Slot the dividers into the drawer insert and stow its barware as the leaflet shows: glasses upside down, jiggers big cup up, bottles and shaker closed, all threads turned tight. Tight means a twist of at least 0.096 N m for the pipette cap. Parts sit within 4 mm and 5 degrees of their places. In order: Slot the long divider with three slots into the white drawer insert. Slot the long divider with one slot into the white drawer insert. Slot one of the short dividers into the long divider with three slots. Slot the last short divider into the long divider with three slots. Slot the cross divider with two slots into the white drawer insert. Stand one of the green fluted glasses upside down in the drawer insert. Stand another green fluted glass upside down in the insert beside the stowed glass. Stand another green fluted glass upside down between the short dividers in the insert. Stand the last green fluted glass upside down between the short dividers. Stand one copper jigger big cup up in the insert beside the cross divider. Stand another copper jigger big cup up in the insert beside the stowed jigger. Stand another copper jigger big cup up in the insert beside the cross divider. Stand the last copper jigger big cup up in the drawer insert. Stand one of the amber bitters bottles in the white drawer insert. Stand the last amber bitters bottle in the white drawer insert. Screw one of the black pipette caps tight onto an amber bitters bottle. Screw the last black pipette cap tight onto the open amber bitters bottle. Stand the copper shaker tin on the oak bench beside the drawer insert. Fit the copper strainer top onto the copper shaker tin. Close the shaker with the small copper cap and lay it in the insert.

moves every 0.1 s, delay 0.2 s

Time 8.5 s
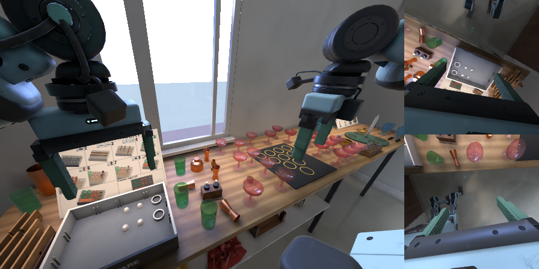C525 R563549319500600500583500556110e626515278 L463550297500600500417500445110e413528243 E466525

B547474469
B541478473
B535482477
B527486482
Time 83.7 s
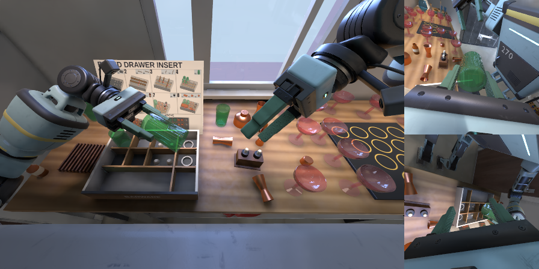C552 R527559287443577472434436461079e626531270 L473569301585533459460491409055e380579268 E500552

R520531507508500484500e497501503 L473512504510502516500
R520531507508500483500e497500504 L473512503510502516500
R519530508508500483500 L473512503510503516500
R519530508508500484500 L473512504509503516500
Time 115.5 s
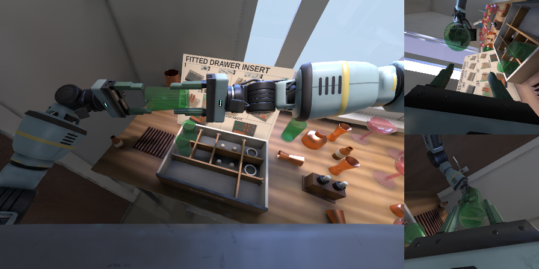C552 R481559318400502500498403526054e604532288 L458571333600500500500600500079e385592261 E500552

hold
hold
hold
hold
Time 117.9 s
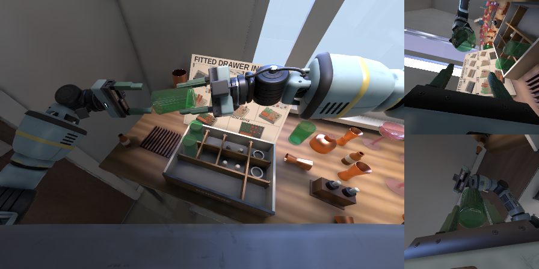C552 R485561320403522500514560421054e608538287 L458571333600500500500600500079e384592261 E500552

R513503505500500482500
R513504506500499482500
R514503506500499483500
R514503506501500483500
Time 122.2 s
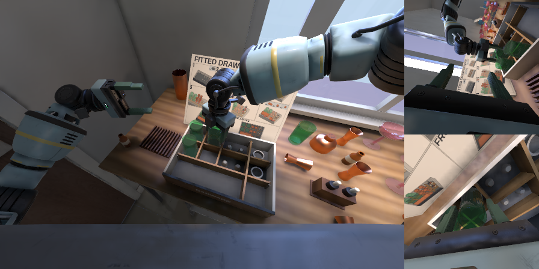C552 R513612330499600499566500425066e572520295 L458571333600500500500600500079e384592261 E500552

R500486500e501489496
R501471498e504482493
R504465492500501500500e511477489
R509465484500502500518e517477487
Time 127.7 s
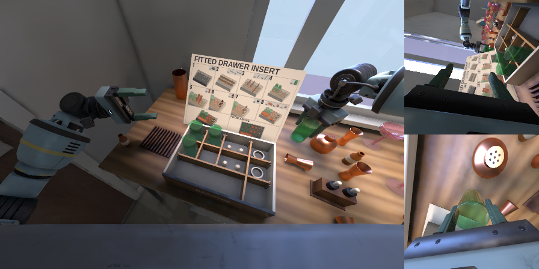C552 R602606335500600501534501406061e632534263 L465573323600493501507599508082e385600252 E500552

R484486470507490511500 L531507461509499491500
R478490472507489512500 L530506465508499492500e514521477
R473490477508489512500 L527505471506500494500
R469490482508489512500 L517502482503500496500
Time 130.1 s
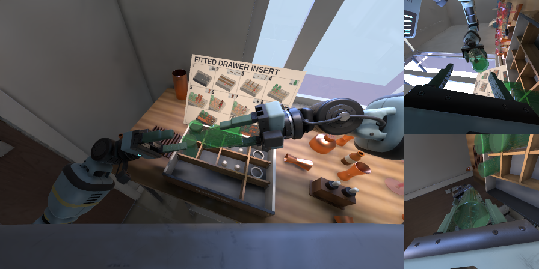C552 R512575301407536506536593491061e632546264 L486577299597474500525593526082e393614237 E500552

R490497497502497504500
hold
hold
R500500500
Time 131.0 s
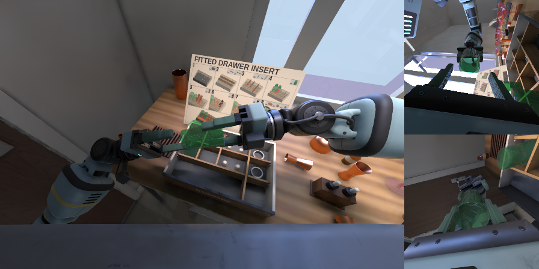C552 R502571298403526498526597500061e627552271 L486577299597474500525593526082e393614237 E500552

L512494497
L519494499
L520494500
L517495501
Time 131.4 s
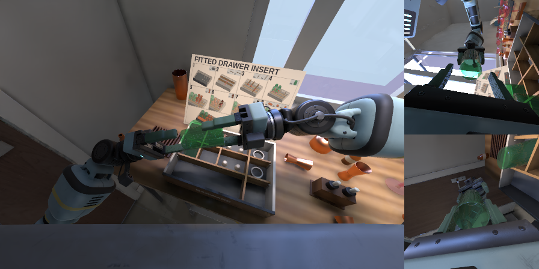C552 R502571298403526498526597500061e627552271 L490575298596473502525593526082e394615237 E500552

L512497500
L509498500
L506498500
L504499500
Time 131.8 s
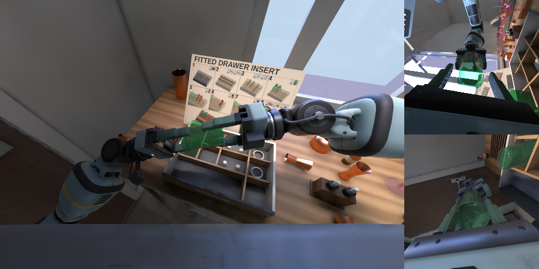C552 R502571298403526498526597500061e627551271 L497573298596473502525593526082e398616242 E500552

hold
hold
L500500500500500500460
L500500500500500500460
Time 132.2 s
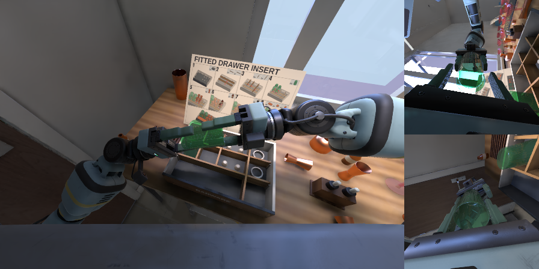C552 R502571298403526498526597500061e627551271 L498572298596473502525593526082e398616242 E500552

L500500500500500500460
L500500500500500500460
L500501500500500500460
L500501500500500500490
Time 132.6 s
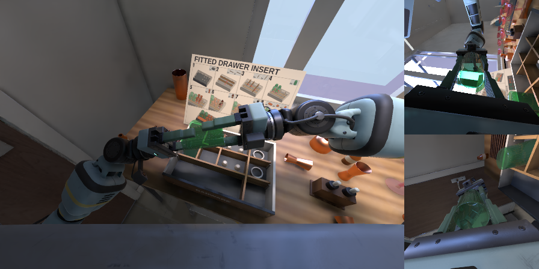C552 R502571298403526499526597500061e627551271 L498572298596473502525593526055e399616242 E500552

L500501500500500500490
L500501500500500500490
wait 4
R500499500500500501518
hold
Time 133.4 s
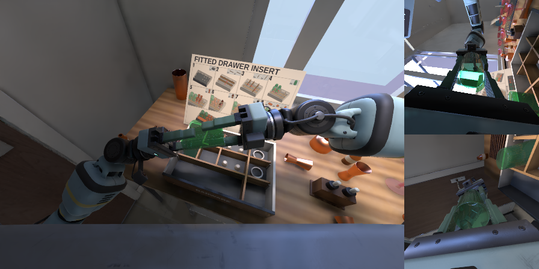C552 R502571298404527499527596500061e627551271 L498572298596473502526593526055e399616242 E500552

hold
hold
R508499500500500500500 L502501501501501504500
R521496499500500499500 L504503502503503511500
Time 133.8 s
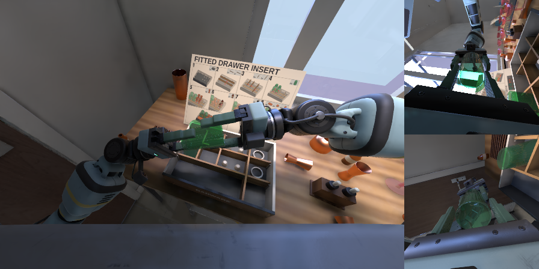C552 R502571298403526499526597501079e627551271 L498573298596473502525593526055e399616242 E500552

R535494497499500496500 L506505503505504515500
R545494494499501490500 L506507504505504517500
R551494492499502486500 L506509504505504518500
R553495491499502484500 L504509504506504518500
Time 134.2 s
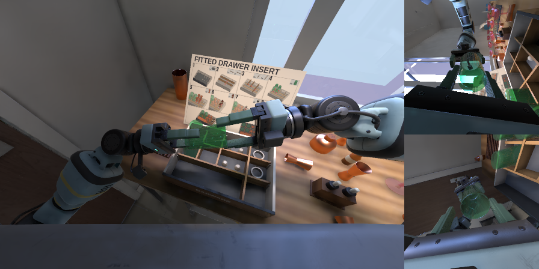C552 R516569297406533499533594500079e635549259 L501575299600492495509595530055e394608252 E500552

R552497490498502484485e517486460 L505508503505504517500
R552497490498502484500 L505507503505504517500
R553497491498502484500 L505506503505504516500
R554500492498502483500 L504507504505504516500
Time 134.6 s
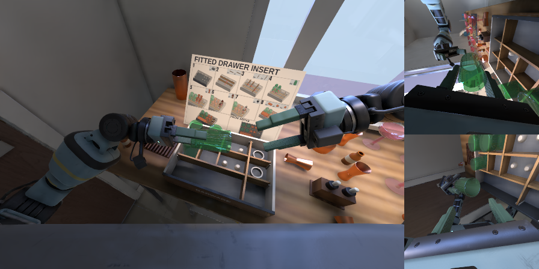C552 R536568293414552501552586497069e642545245 L502579301598517491488592537055e392600261 E500552

R554504494498502483500 L504507504505504517500e505476526
R554508497498502483500 L504506504505504517500e507476525
R554513499498501483500 L503506504505504516500e511477523
R554517501499501483500 L503506504505505516500
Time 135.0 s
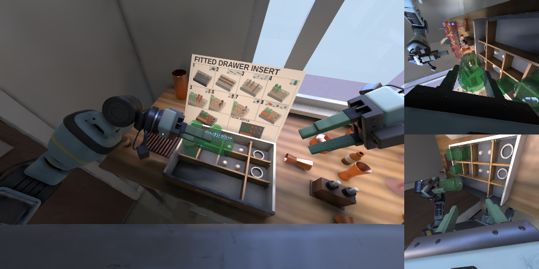C552 R560568290430571503571570493064e646544231 L504582302590543487467583546055e393590272 E500552

R552521502499502483500 L503507505505504517500
R551524504498502483500 L503506505505504517500
R551525505498502483500 L503505505505504516500
R551525505498502483500 L502505505505504516500
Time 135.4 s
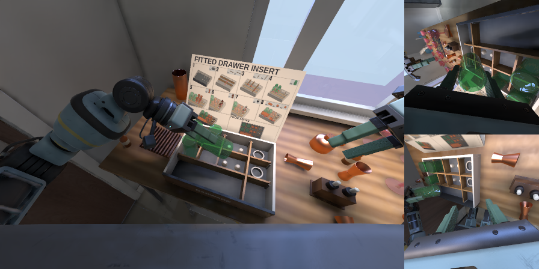C552 R583576291449586503586551490064e647545223 L506585304575565486451568554055e399580282 E500552

R551525504498502483500 L502505505505504517500
R551525504499502483500 L502506504505504517500
R552524504499502483500 L502505505505504517500
R552523504499503483500 L502505505505504517500
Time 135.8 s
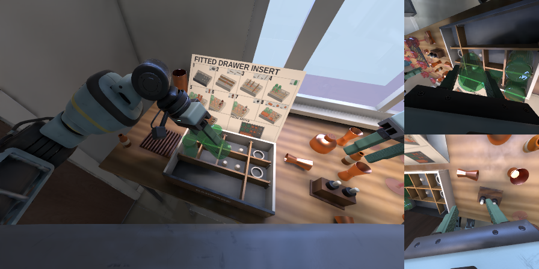C552 R608588293475597502596525486064e647546220 L507588307552585488438547563055e410569291 E500552

R545523504499502485500 L502505505505504516500
R534523503499501489500 L501504505505504516500
R522519502499501493500 L501504506505505517500
R512511501500501496500 L502504506505505517500
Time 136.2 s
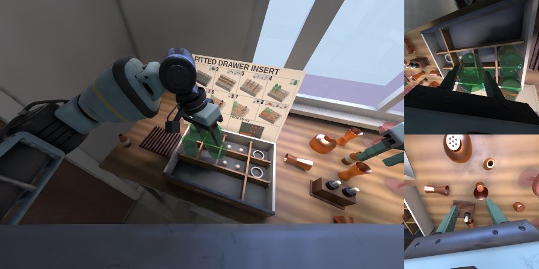C552 R626597295494600501598506483064e647546219 L507590309531595491433528569055e417562295 E500552

R505505501500500498500 L501507505505504515500
L501511504504503511500
L501511502502502508500
L500507501501501504500
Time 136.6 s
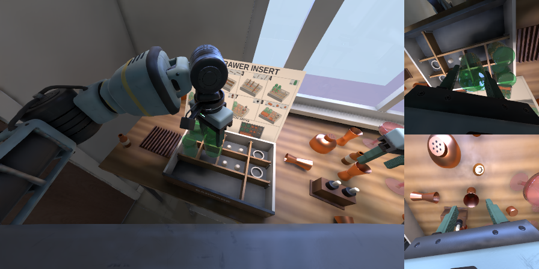C552 R631601295500600500598500482064e647546219 L508593311507600497434507575055e429555299 E500552

L500503501501500502500
hold
hold
hold
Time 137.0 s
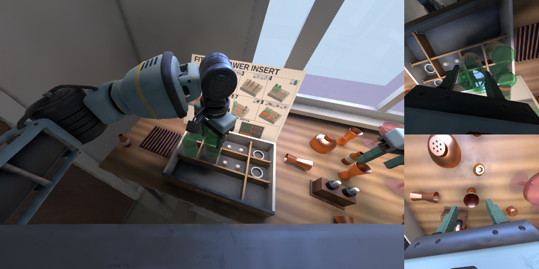C552 R631601295500600500598500482064e647546219 L508596312500600499435501576055e433555299 E500552

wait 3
R500511500 L496501499500500504500e502491501
R500521501 L493505499500500507500e503486501
R500521501 L496515500500500505500e502496500
R500517500 L499524500e502507500
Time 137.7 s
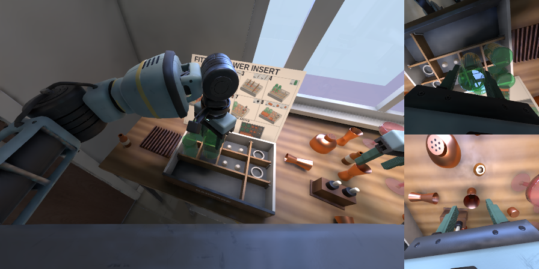C552 R631604295500600500598500482064e647546219 L507596312496600499435499576055e433553299 E500552

R500513500 L499525500
R500510500 L500520500500500500500
R500507500 L500517500
R500504500 L500514500
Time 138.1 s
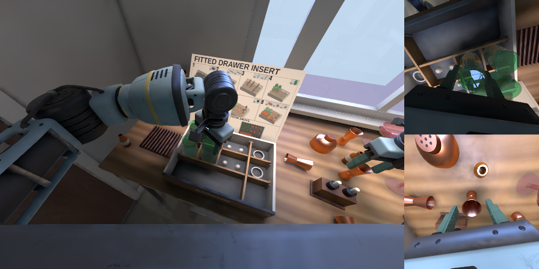C552 R631612295500600500598500482064e647547220 L506606311493600498435497576055e434556299 E500552

L500510500
L500506500
R500501500 L500505500
R500501500500501500460
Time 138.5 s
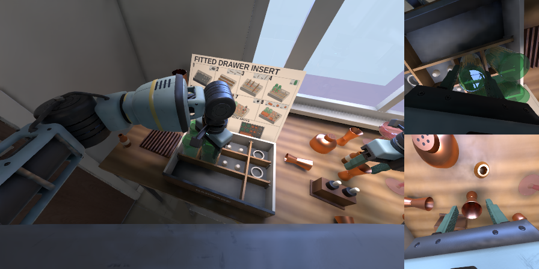C552 R631613295500600500598500482064e647547221 L506610312493600499435496576055e434558299 E500552

R500500501500501500460
R501500501500500500460
R500500501500500500460
R500500500
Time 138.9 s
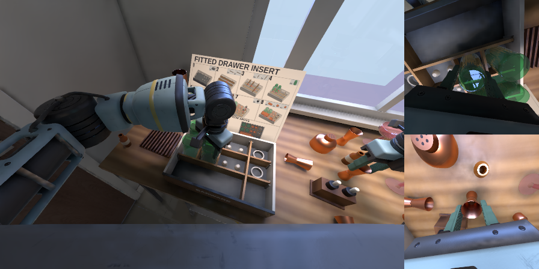C552 R631613295500600500598500482041e647547220 L506610312493600499435496576055e434558299 E500552

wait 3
L500505501499500500512
hold
hold
L500500500
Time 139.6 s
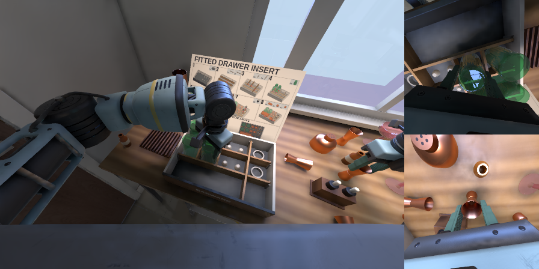C552 R631613295500600500598500482040e647547220 L506610312493600499435496576056e434558299 E500552

R496493501 L500492499
R489481503500499500500 L500479500
R478475506 L494471502
R465477510500499500500 L485471505
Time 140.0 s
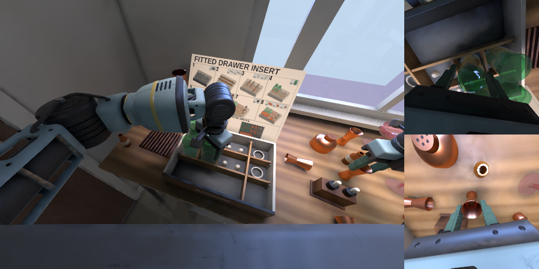C552 R630612295500600500598500481040e647547220 L506610311493600498435497576067e434558299 E500552

R457481512500498500500 L474478511
R455482512500498500500 L463488516e469490497
R455482512500498500500 L455495518
R455481512 L454497518
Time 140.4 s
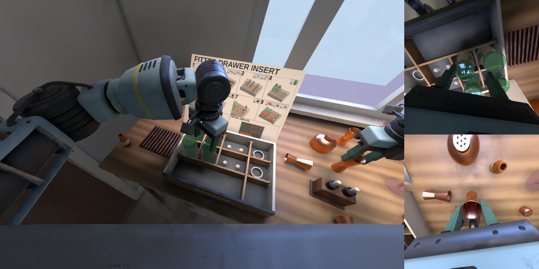C552 R614601300500600500599500484040e646547231 L498598315493600498435497576067e424551298 E500552

R455483512500499500500e490495537 L455497518
R454486513500498500500 L455496519
R454489513500498500500 L455496519
R453492513500498501500 L454496518
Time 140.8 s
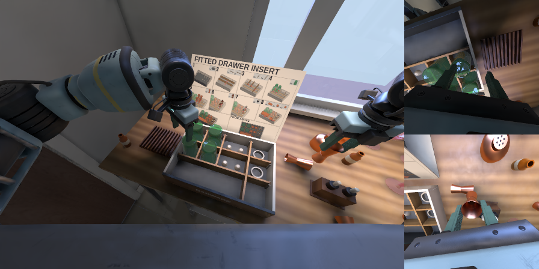C552 R596594304500600500599500486040e643546243 L480597322493600498435497576067e412551295 E500552

R452496513 L454496518e472495487
R453500513500499500500 L455496518e475494487
R453502513500498500500 L466497514
R452503514500498500500 L484499507
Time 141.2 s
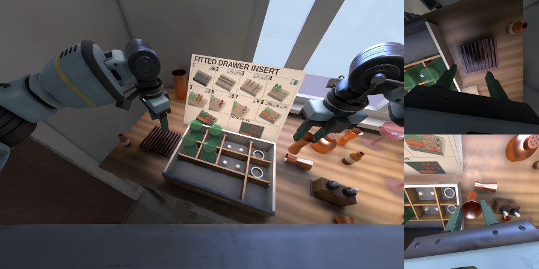C552 R575590310500600500599500489040e634545261 L460595330494600498435497576067e399549290 E500552

R452504513500498500500e468498535 L497500502
R453504513e466496532
R459506512501499501500
R470512508
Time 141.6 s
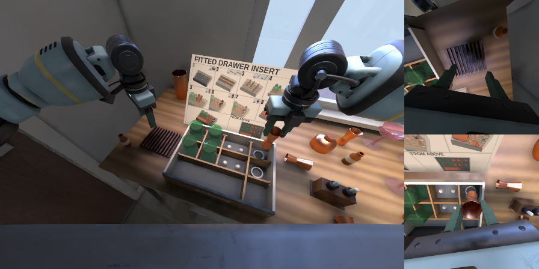C552 R552592316501600500600499492040e617544281 L451594334493600498435497576067e394549287 E500552

R483513505500499500500
R491507503
R496503501
hold
